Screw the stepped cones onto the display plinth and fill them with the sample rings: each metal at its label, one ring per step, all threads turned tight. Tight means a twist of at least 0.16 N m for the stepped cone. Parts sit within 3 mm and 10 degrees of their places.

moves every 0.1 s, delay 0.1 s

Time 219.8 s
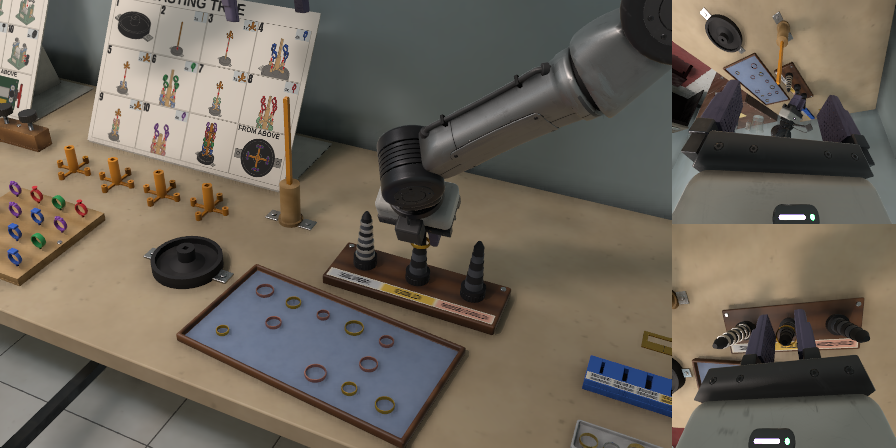C535 R527650455519585549593500463027e571553409 L473594511510596475593500538094e389568520

R500515500497500501500
R500508500
R500503499501500500500
R499501498503500499500
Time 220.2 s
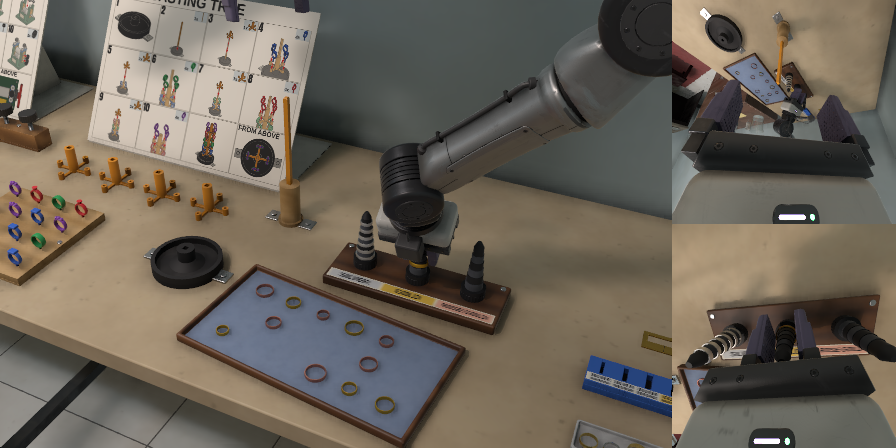C535 R527658455518588545593500463027e569556411 L473594511510596475593500538094e389568520

R499501498508500497500e493505496
R500502499513500495490
R500504499511500496490
R500504500505500498490
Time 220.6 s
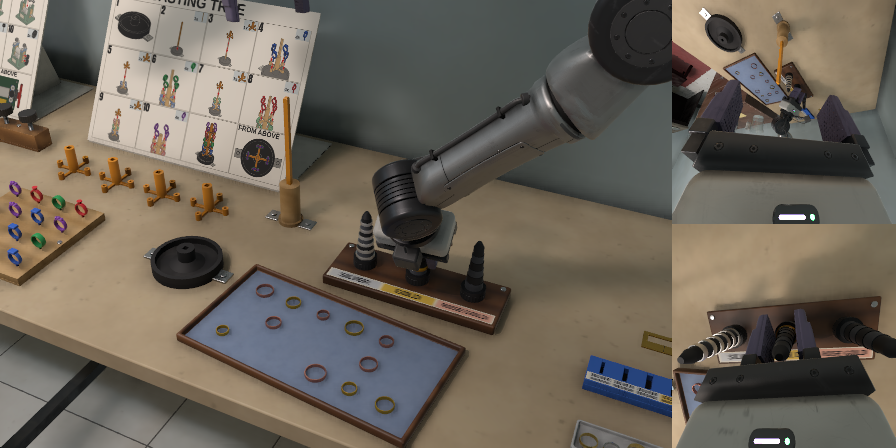C535 R527659455522580556593500463027e565559409 L473594511510596475593500538094e389568520

R500503500
hold
hold
hold
